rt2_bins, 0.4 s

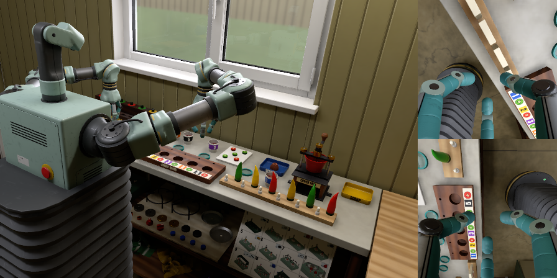R 500 -219 274, 0 0 -100, -87 50 0, 43, tips 0 -30 147, 25 15 147, -25 15 147. L 560 318 169, 0 0 -100, 100 0 0, 42, tips 0 29 147, 25 -15 146, -25 -15 146. Base. Camera -574 -813 809, 80 42 -42, 49 -87 7

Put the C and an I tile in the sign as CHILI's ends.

0 128 128 128 128 128 128 178 128 128 128 128 128 128 128 128 128 147 165 89 129 129 128 178 128 128 128 128 128 128 128 128 128 128 128 128
